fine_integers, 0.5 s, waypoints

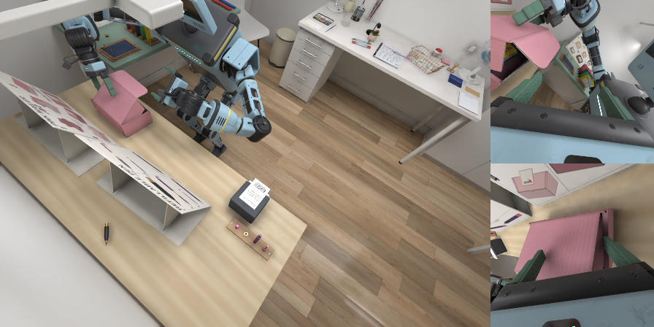R 591 -96 118, 14 49 -86, 1 -87 -49, 109. L 443 92 207, -16 -97 -18, -74 0 68, 110. Base. Camera 936 752 878, -51 -20 -84, -58 79 17
59055,-9615,11779,-26197,344,-1836,10933,44273,9191,20733,15682,-8306,4733,11000,0,0,0

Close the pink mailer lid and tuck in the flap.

59052,-9613,11413,-26175,320,-1786,10984,41024,1285,22557,17211,-13432,2847,11000,9,4,0
